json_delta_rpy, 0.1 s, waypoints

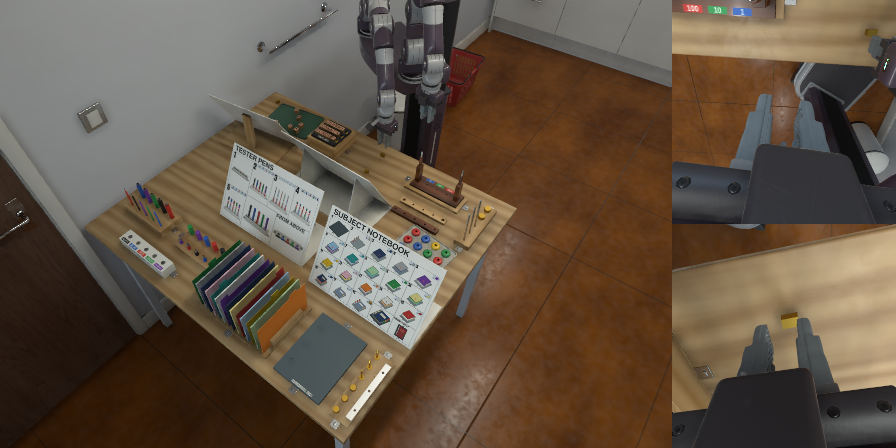R 234 289 69, -1 -1 -100, -46 89 0, 24. L 137 431 269, -1 0 -100, 35 -94 -1, 23. Base. Camera 1012 1646 1420, -24 -59 -77, -91 41 -3

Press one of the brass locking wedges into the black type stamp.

{"right": {"position": {"x": -4.0, "y": 7.0, "z": -10.4}, "rotation": {"roll": 0.9, "pitch": -0.2, "yaw": 3.8}}, "left": {"position": {"x": 1.2, "y": -0.8, "z": 0.3}}, "base": {"forward": 0.3, "left": -0.3, "turn_left": 0.0}}
